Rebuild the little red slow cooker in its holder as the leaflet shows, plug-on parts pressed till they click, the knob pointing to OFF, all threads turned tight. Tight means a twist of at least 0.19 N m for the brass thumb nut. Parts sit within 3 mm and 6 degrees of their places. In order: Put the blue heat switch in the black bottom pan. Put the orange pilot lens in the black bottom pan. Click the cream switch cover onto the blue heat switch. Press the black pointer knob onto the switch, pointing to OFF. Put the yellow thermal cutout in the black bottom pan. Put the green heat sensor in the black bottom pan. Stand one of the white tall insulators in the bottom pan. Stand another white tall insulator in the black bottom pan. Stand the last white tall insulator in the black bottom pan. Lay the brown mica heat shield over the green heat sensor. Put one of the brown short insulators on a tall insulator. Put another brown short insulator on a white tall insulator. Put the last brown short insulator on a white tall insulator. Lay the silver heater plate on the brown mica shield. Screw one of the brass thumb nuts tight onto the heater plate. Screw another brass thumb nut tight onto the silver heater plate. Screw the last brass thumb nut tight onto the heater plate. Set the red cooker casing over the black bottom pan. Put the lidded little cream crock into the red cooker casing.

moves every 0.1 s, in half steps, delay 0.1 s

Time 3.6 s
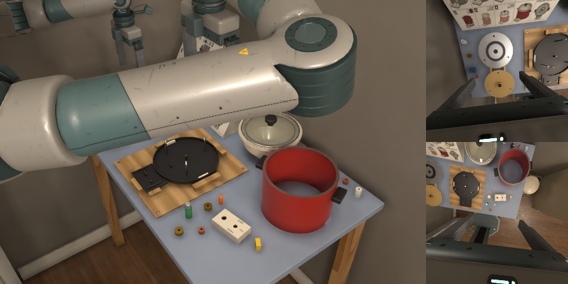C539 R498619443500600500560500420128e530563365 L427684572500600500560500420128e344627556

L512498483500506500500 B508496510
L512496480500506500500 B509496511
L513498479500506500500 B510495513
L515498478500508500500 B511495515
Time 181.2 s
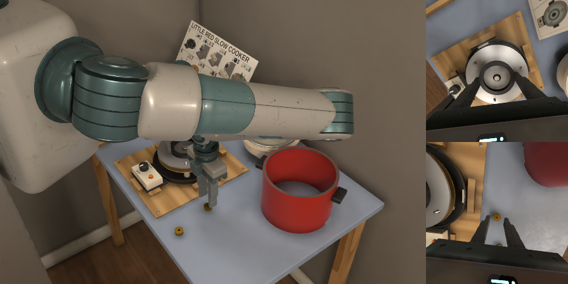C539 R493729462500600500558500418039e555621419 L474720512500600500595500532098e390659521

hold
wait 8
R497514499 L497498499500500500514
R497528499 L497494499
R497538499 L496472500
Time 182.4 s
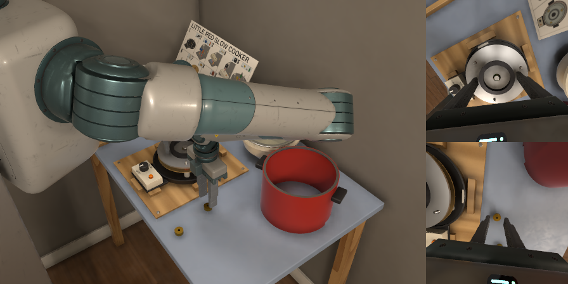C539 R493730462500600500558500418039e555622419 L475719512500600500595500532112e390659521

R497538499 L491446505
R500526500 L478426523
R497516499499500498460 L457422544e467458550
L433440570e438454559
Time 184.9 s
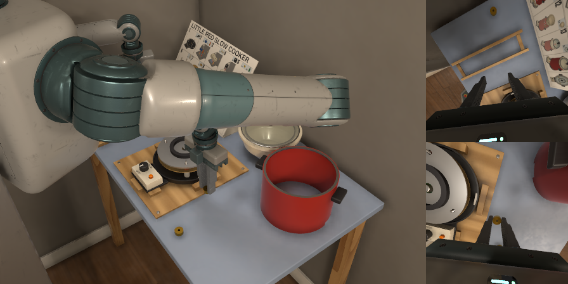C539 R493722471500600500571500430024e553616427 L433704558500600501595500532064e350641539

R490440631500424500500e457430596
R491444632500422500500e449440593
R492448634502422499500e444446589
R491450635503420501500
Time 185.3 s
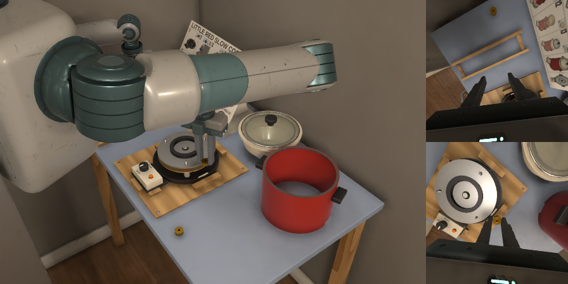C539 R492713491500600499593499463024e547605442 L433704558500600501595500532064e350641539

R490454633503422501500
R491472624503428501500
R491496606502436499500
R494524577502454499500
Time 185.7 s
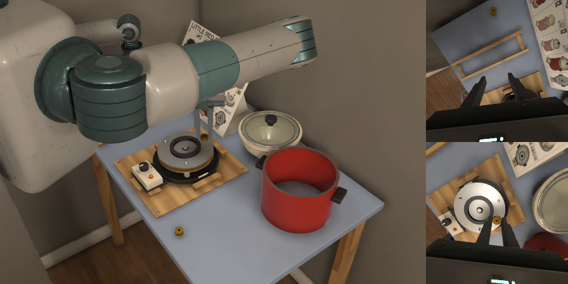C539 R490707510500600500600500500024e538599454 L433704558500600501595500532064e350641539

R497544547502470499500
R499542521
R501526506
hold
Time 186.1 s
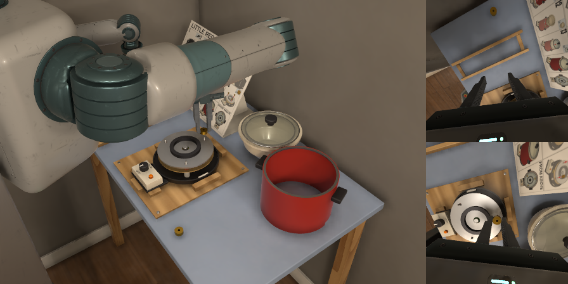C539 R489710522500600499597500524024e531603460 L433704558500600500595500532064e350641539

R499502498502498499500
hold
hold
hold
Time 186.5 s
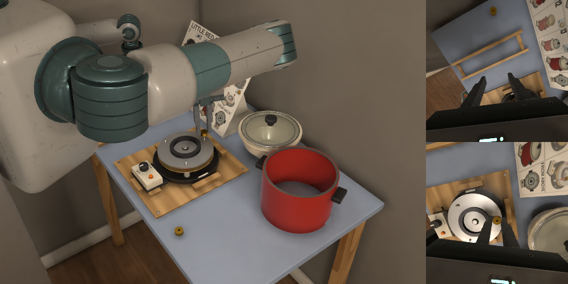C539 R490713523500600500597500526024e530604460 L433704558500600501595500532064e350641539

R501502497
R501506497
R501510497
R501512497
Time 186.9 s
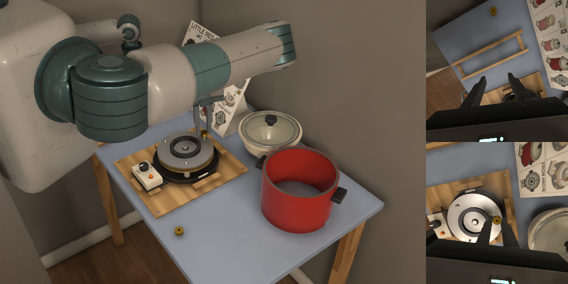C539 R489714523501600500597499526024e530605460 L433704558500600500595500532064e350641539

R501512497
R501512497
R501512497
R501510497
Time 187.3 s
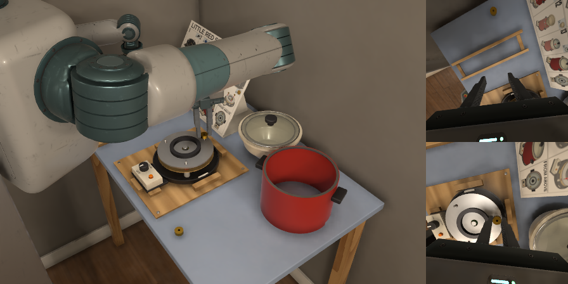C539 R490716523501600500597499526024e530606460 L433704558500600501595500532064e350641539

R501508497
hold
hold
R501498497
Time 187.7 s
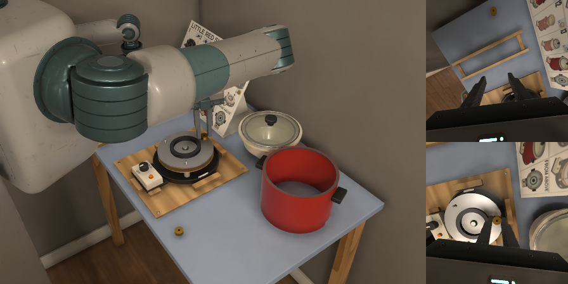C539 R490717523501600500597499526024e529607460 L433704558500600501595500532064e350641539

hold
hold
hold
hold
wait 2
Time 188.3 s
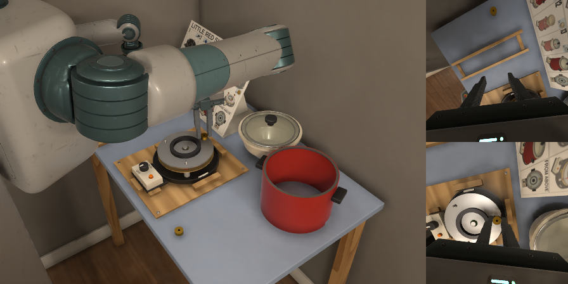C539 R490717523501600500597499526024e530607460 L433704558500600501595500532064e350641539

hold
R501498497500508500504
R499500498500546500500
R499502498500590500500
R499504498501626502500
R499504498501644502500
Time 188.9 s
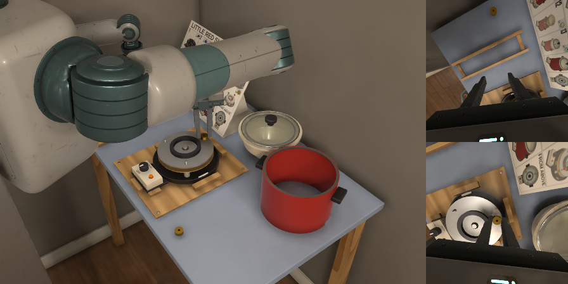C539 R490717523501600500599499515025e529607460 L433704558500600501595500532064e350641539

R499504498501652502500
R499504498501654502500
R499504498501654502500
R499504498503654501500e500514496
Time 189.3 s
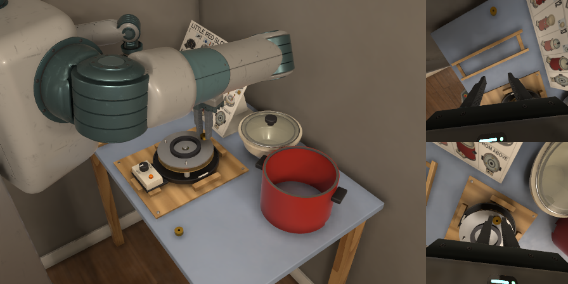C539 R490717523500600500576500435025e530610459 L433704558500600501595500532064e350641539

R499504498502656499500
R497504499502656499500
R497502499501656502500
R498502501501654502500
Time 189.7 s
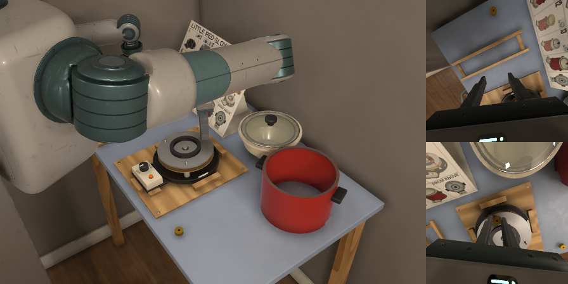C539 R490717523501600500503500400025e530611458 L433704558500600501595500532064e350641539

R498502501503654501500
R498502501503654501500
R498502501503656501500
R498502501503656501500 L499498498
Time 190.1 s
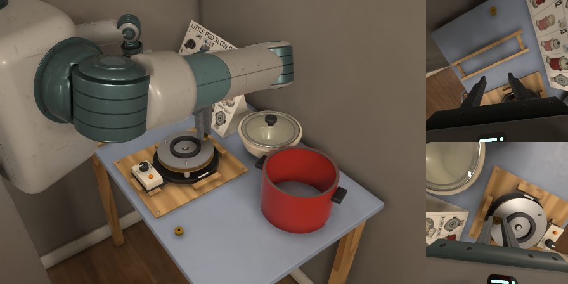C539 R490717523501600500429500430025e530614457 L433704558500600501595500532064e350641539

R498502501503656501500
R498502501503656501500e496524493
R498502501503656501500
R500502500502654499500
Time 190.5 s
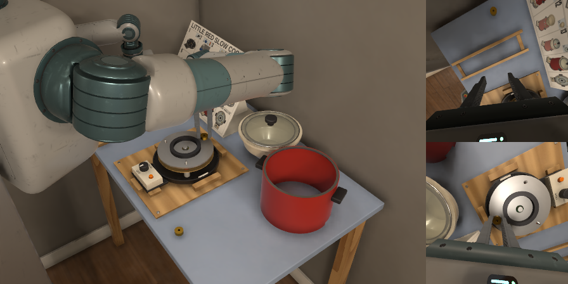C539 R490717523500600500400500505025e531618455 L433704558500600501595500532064e350641539

R500502500502654499500
R500502500502654499500
R500502500503656501500
R500502500503656501500
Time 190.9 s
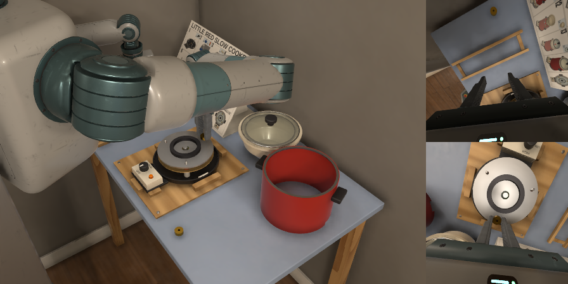C539 R490717523500600500436500577025e530622453 L433704558500600501595500532064e350641539

R500504500501656502500e493530490
R500504500501640502500
R500506500500562500500
R500506500500474500510
